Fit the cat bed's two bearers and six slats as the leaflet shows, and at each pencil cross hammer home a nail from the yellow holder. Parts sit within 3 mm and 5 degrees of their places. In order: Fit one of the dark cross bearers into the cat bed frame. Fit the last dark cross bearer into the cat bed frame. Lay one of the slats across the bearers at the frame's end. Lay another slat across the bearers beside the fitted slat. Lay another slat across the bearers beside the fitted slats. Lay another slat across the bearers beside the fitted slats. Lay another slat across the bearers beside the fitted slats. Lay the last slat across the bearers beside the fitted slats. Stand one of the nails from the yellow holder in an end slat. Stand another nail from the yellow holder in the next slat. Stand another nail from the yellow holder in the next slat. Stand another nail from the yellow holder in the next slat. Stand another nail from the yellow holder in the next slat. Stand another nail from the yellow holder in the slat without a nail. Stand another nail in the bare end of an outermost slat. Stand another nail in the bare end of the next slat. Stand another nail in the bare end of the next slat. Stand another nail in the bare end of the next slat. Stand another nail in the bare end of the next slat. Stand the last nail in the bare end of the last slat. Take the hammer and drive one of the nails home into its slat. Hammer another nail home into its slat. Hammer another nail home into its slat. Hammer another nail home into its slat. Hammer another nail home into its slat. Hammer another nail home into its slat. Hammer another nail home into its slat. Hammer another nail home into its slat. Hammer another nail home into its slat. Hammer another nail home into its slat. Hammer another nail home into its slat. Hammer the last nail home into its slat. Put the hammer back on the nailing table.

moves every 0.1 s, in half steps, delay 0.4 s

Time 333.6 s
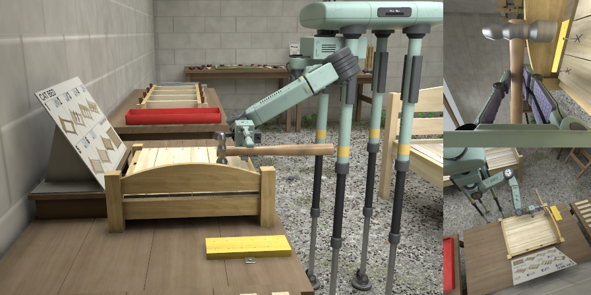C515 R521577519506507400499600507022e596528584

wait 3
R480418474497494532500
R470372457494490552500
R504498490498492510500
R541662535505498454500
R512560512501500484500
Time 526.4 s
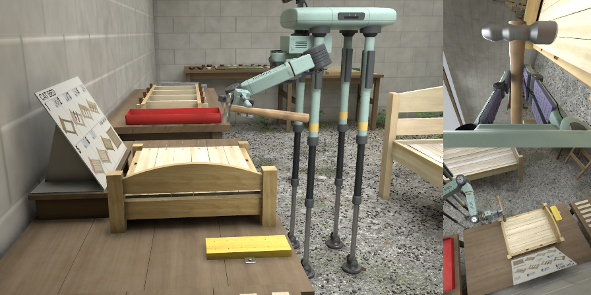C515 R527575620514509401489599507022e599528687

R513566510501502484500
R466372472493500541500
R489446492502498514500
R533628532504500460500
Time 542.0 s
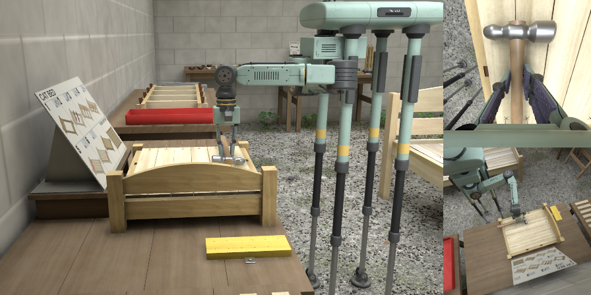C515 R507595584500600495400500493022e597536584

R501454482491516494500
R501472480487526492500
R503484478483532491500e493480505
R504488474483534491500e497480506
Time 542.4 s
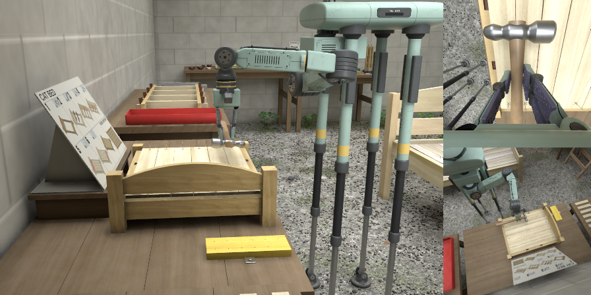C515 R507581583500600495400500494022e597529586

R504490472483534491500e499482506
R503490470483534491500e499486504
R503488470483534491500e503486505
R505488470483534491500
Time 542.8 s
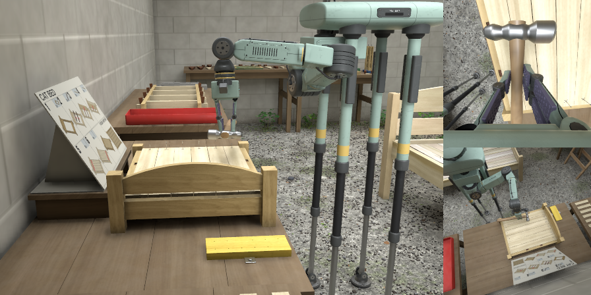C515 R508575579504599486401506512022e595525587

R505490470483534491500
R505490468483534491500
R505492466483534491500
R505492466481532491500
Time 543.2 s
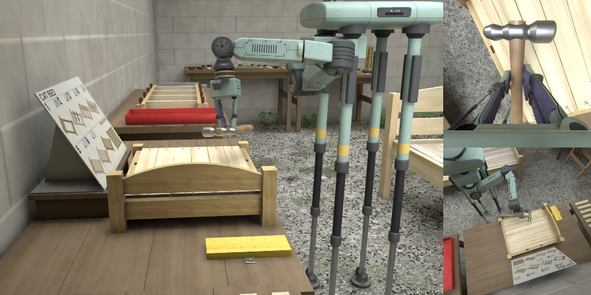C515 R508574572506596474408515536022e595522588

R505492468478528486500e505478509
R504492474474522484500
R504494476471516481500e485482506
R504494474471516481500e486506496
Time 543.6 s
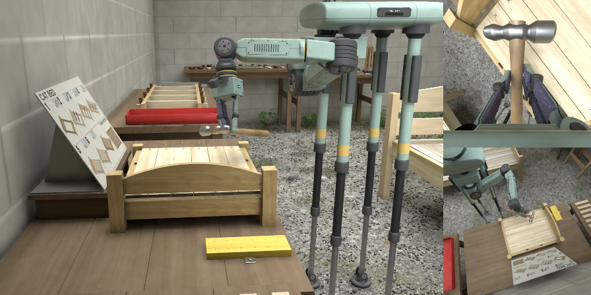C515 R509573566504592462421526555022e597521588

R506494473471516479500e488506496
R506494473471516481500
R504494474469516481500e491490503
R504494472471518481500e495510495
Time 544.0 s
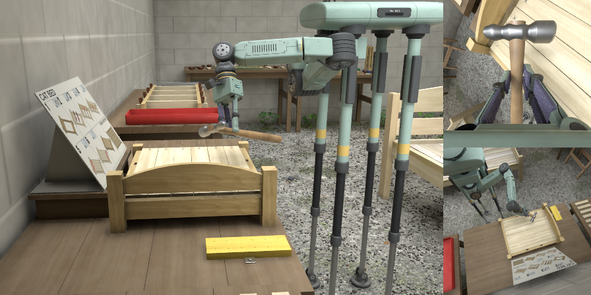C515 R510572560508583444434546559022e596517590

R504496472471518481500e497510495
R507496471471516481500
R506494473469516481500e495494503
R506494475471516481500e503512496
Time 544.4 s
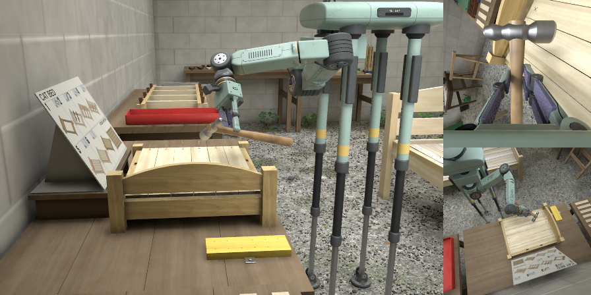C515 R511571554512568427450567554022e594517589

R506496477475514482500e503514494
R503496478478512484500
R503498484483510489500
R502498490489508494500
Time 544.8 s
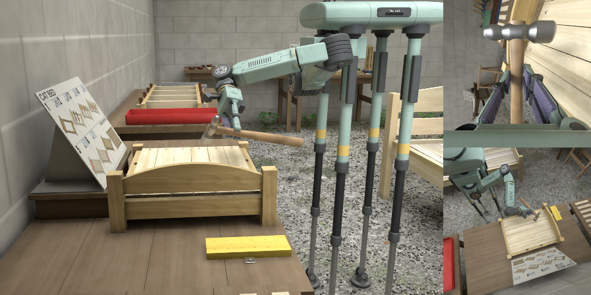C515 R512571548511549414467584544022e593518589

hold
R502496500498500500500
hold
hold
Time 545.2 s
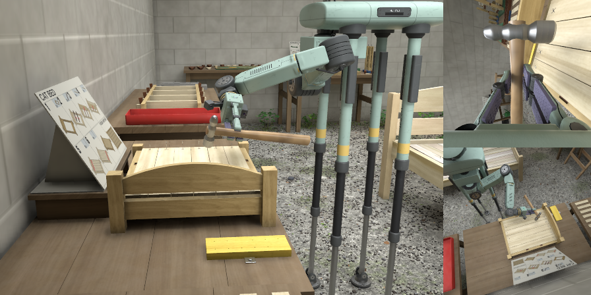C515 R513571544507536407480592534022e593519589

R500498500
R500498500498500502500e503518494
Re507530491
hold
hold
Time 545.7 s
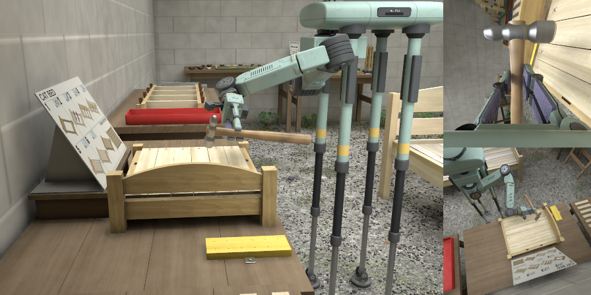C515 R513570544507535407481592533022e593518589

hold
hold
hold
B500498500
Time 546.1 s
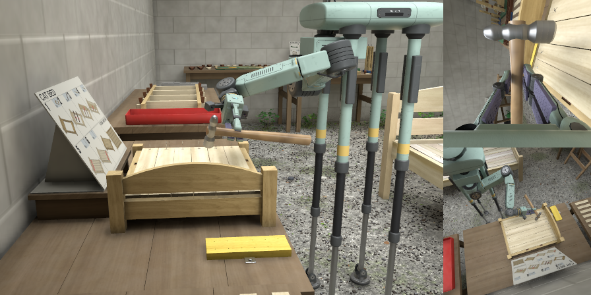C515 R513570544507534406480593532022e594522588

B500494500
B500489500
B500484500
B500480500
B500476500
B500473500
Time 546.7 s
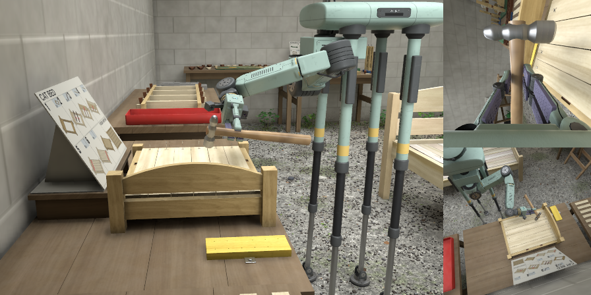C515 R513570544507534406480593532022e594522589

B500469500
B500466499
B500463499
B500461500
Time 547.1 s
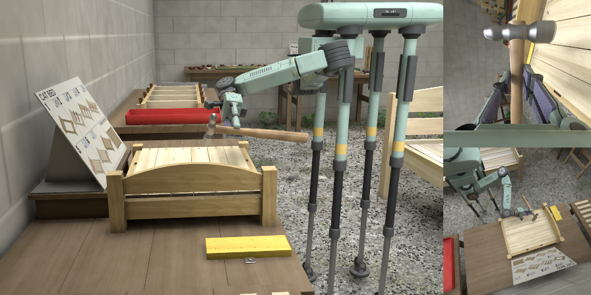C515 R513570552507534406480593532022e594522596

B500459500
B500458500
B500455500
B500455500
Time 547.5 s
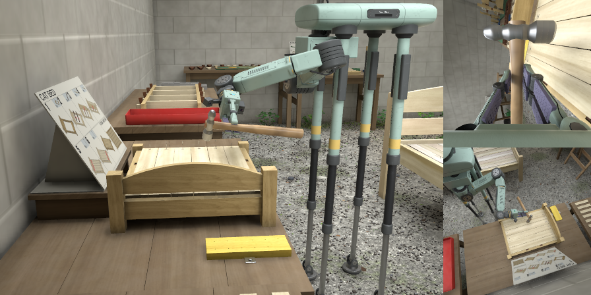C515 R511570566507534406480593532022e592522610

B500454499
B500454499
B500454500
B500454500
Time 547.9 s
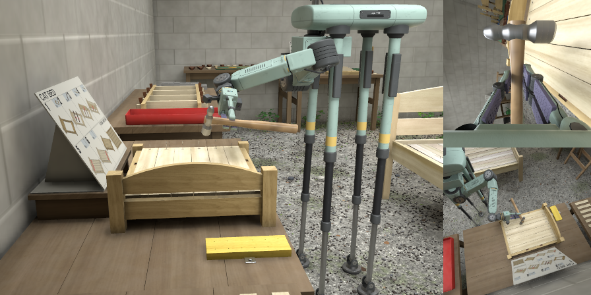C515 R510570584507534406480593532022e591522628

B500454500
R500496502 B500456500
B500459500
B500461500
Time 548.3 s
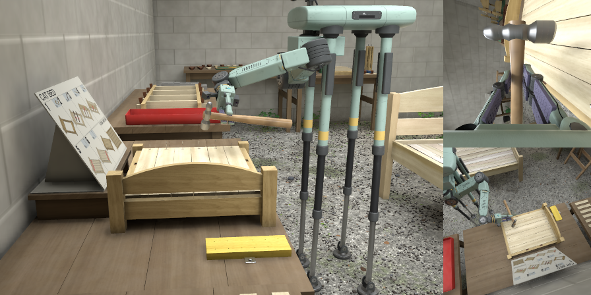C515 R508570603507534406481593532022e590522647

B500463499
B500465499
B500469500
B500473500
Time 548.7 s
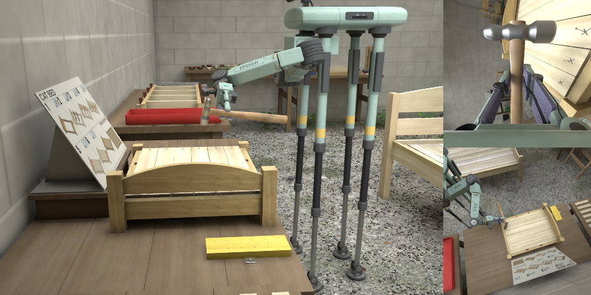C515 R507570621507534406480593532022e588522665

B500477500
B500480500
B500484500
B500488500
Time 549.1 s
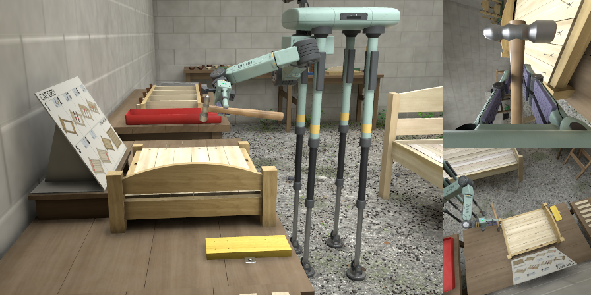C515 R506570636506534406481593532022e587522679

B500492500
hold
hold
hold
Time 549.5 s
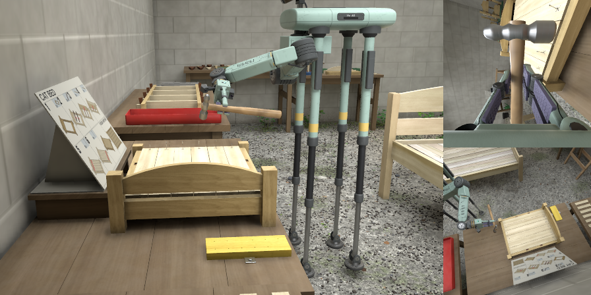C515 R505570644506534406481593532022e587522688

hold
hold
R504502486494500497500
R509506469489502494500
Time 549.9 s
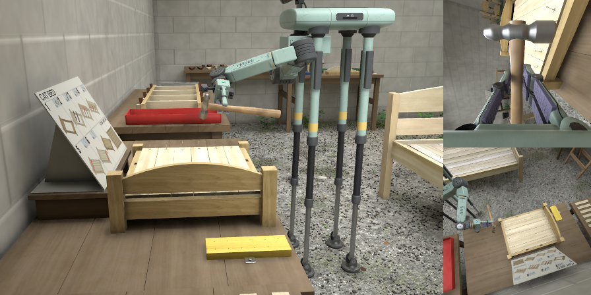C515 R505570646506534406481593532022e586522690

R517514444483502489500
R524518425478502486500
R528520415474502484500
R525520417474504484500
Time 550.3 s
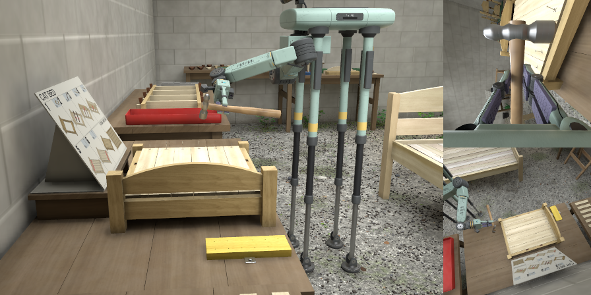C515 R505570645507533406481593531022e586522690

R521516434478504486500
R515510458485502492500
R507504481493500495500
R501498494
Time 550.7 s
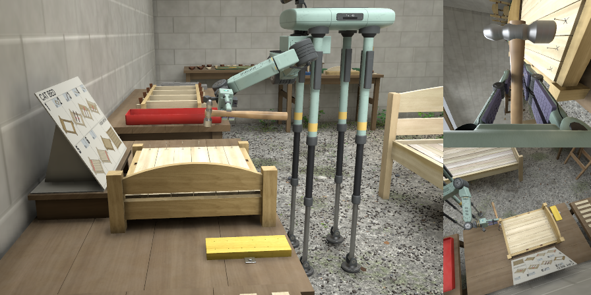C515 R510574631508519402491598518022e586524689

hold
hold
R482418483500502502500
R472372471e520464513
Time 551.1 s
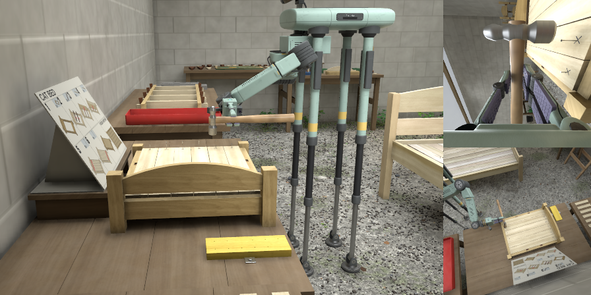C515 R513577621508507401499600507022e586526689

R509498491e528534492
R554666519
R517572507
R460370485498502500500
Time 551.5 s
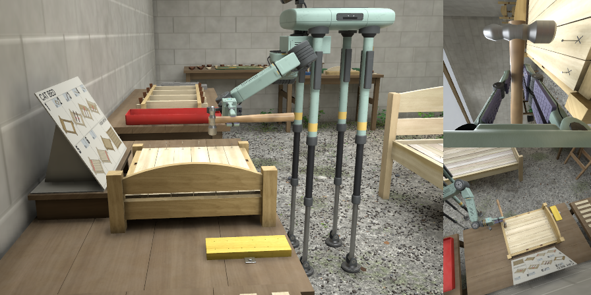C515 R512573620507507401500600507022e585523689

R486444498
R538626518499500508500
R519570495495500532500
R465372468492500549500
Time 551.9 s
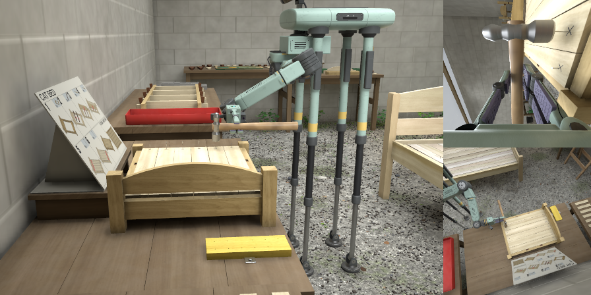C515 R515580619506506400499600506023e590531688

R486440496501500504500
R535630536507500455500
R513566510501502484500e501526494
R468378471493500541500
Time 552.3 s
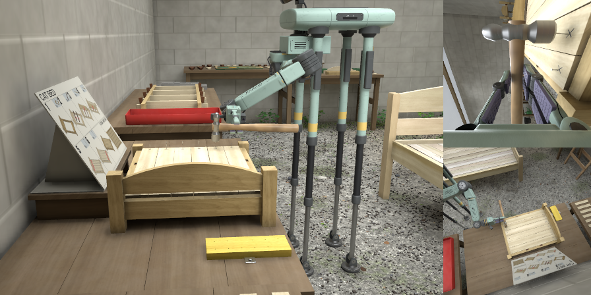C515 R515581618506505400491599505022e590533687

R491444491502498514500
R535628534506500460500
R510566512501502484500
R466372470493500541500
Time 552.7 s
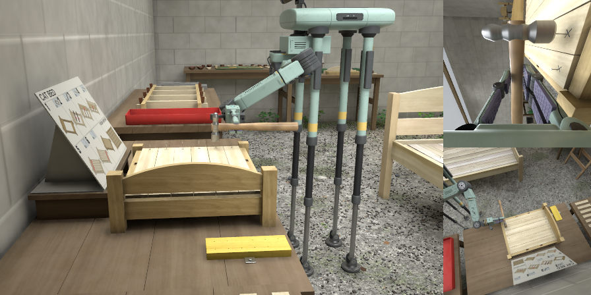C515 R514581619506505400495600505023e589532687

R491444491499498516500
R537632534506500460500
R512568512501502484500
R466372470493500541500
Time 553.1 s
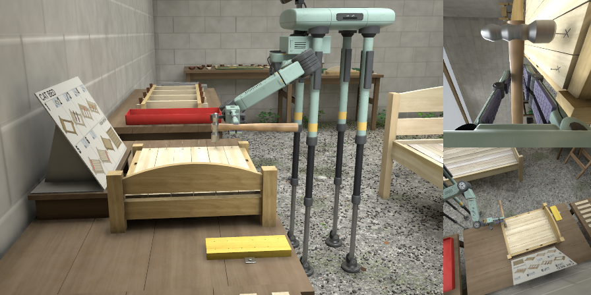C515 R514581619506506400495600505023e589532687

R491448491502498512500
R537636534507500459500
R513566510501502484500e503524494
R468376471493500541500
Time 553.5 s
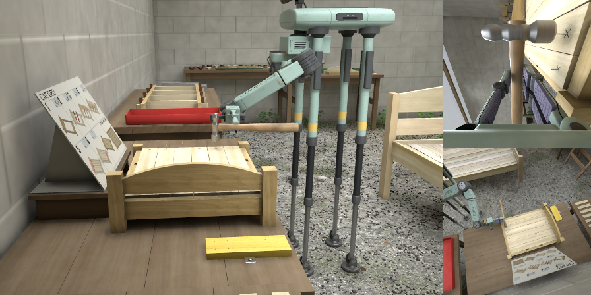C515 R514581619506505400494600504022e589532687

R491446491500500514500
R537634534507502459500
R512568512501502484500
R466372470493498543500
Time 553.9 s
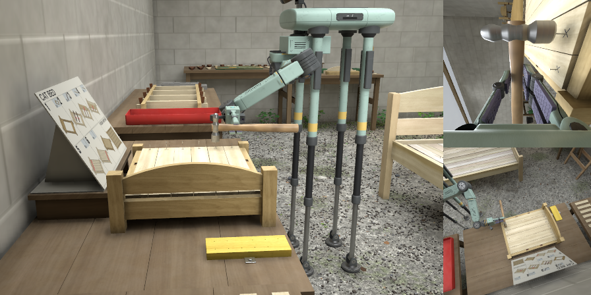C515 R514581619506505400495600505023e589532687

R491448493502498514500
R537634534507500459500
R514570512501502482500
R468380471494500540500
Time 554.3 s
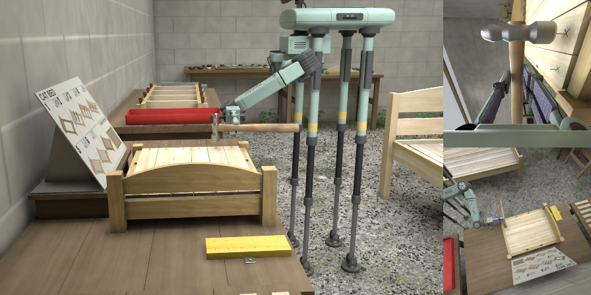C515 R514581619505505400495600504023e589533687

R491446491502498514500
R535630534507500459500
R512568512501502484500e503524494
R466364470493500541500e515468510
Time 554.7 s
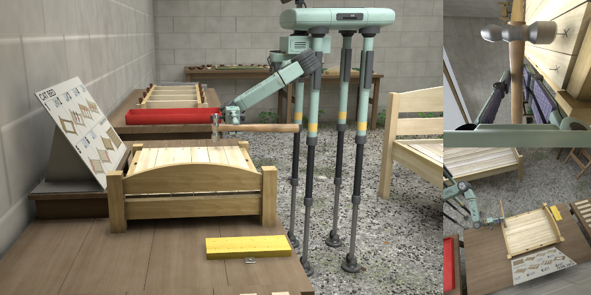C515 R514582619506505400495600504023e589533687

R478374488500498524500
R515532533505502470500
R524608538503502458500
R512566516501500482500
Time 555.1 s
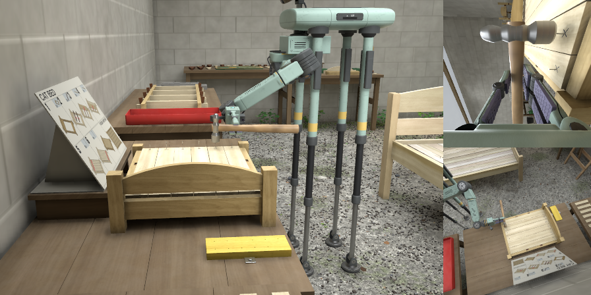C515 R514582619506505400495600505023e589533687

R503528505
hold
hold
hold
